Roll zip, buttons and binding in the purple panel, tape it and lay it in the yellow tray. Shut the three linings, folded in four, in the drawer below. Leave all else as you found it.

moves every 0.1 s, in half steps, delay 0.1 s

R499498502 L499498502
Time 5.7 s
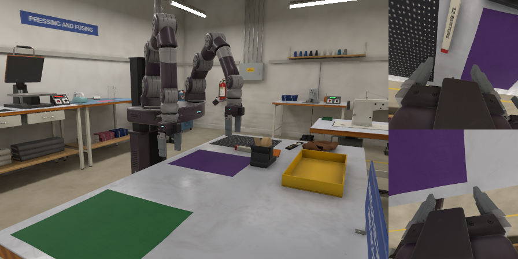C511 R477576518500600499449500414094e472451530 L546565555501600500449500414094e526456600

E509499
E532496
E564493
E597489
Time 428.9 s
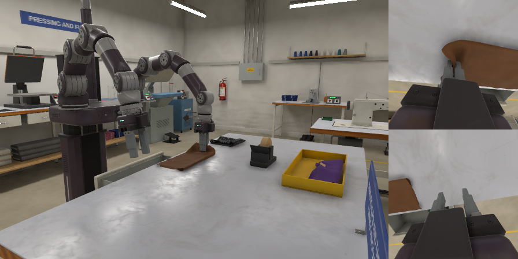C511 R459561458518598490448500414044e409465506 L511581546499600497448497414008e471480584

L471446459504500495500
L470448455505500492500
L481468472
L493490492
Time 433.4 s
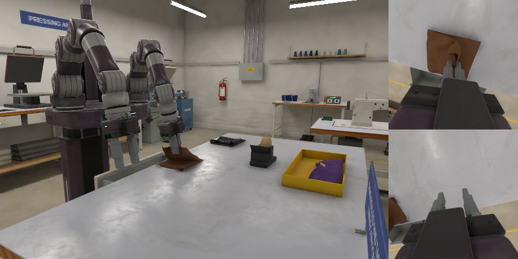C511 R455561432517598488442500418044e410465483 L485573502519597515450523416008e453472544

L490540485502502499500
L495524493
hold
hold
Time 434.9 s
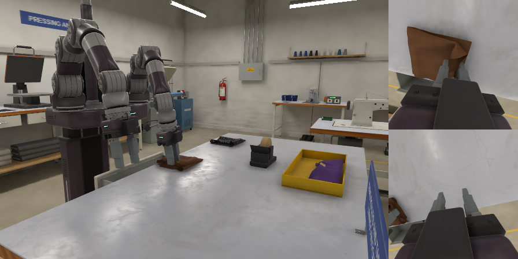C511 R455561432517598488442500418044e410465483 L482581497514599509449515415024e453479542

L486504488
L479506481
L473504475
L470498475
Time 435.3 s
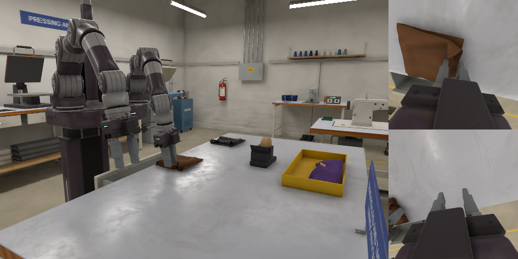C511 R455561432517598488442500418044e410465483 L479582494513599508449514415024e452481540

L476482480
L485464489
L495454506496498501500
L506452523491494501500
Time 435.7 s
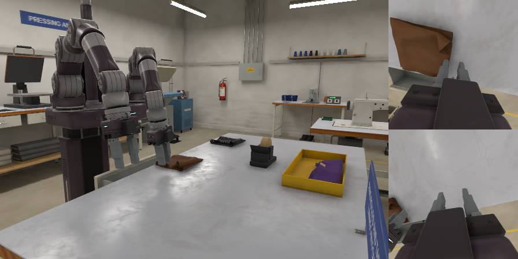C511 R455561432517598488442500418044e410465483 L474577489513599508449513415024e449480539

L520460542488490501500
L531472554488490501500
L536482561488490501500
L537488559488490501500
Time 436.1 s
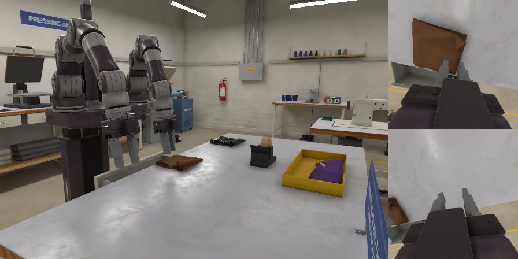C511 R455561432517598488442500418044e410465483 L479570499512599500455505411024e451468546

L535492556490490500500
L530492550493492500500
L516494530496496501500
L505496511
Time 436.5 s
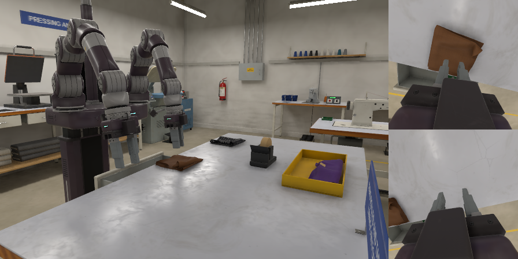C511 R455561432517598488442500418044e410465483 L486568509512599493460498408024e455461555

hold
hold
L509508513501504504522
L517518524504510509500
